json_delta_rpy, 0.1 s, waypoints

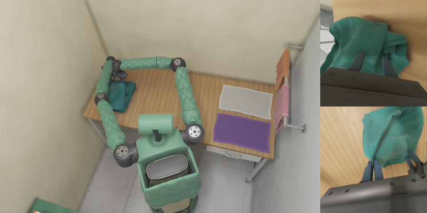R 824 139 1092, 0 0 -100, 54 84 0, 6. L 1006 253 923, -43 27 -86, 73 -46 -50, 50. Base. Camera -567 40 2698, 54 -7 -84, -28 -96 -10

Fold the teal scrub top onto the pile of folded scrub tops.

{"right": {"position": {"x": 0.1, "y": -0.4, "z": 0.4}, "rotation": {"roll": 0.0, "pitch": 0.1, "yaw": 0.0}}, "left": {"position": {"x": -4.8, "y": 2.7, "z": -11.1}, "rotation": {"roll": -0.1, "pitch": 0.0, "yaw": 0.1}}, "base": {"forward": 0.0, "left": 0.1, "turn_left": 0.0}}
